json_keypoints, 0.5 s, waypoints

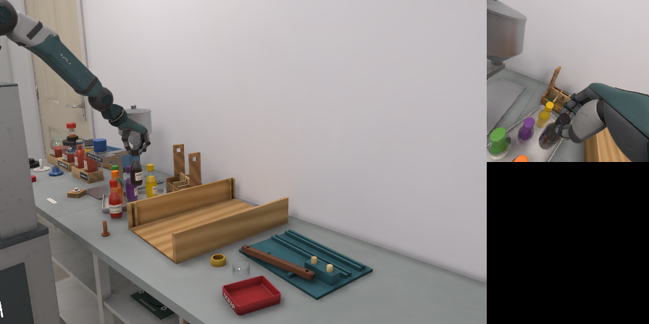R 77 -567 214, 25 -9 -96, -35 -94 0, 17, tips 15 29 124, 24 62 125, 6 62 126. Base. Camera -1130 279 555, 62 -74 -26, -77 -64 0
{"arm": {"points": [47.0, -555.6, 329.7, 83.1, -549.3, 213.9, 70.1, -584.4, 214.0], "thumb": [14.9, 29.2, 124.4], "index": [24.2, 61.7, 125.4], "middle": [5.9, 61.6, 125.5]}, "base": [0.0, 0.0, 0.000]}

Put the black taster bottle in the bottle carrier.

{"arm": {"points": [25.0, -602.7, 434.4, 58.2, -604.3, 318.6, 49.5, -625.4, 318.6], "thumb": [15.4, 41.6, 121.3], "index": [22.7, 57.0, 123.2], "middle": [5.5, 54.6, 122.1]}}
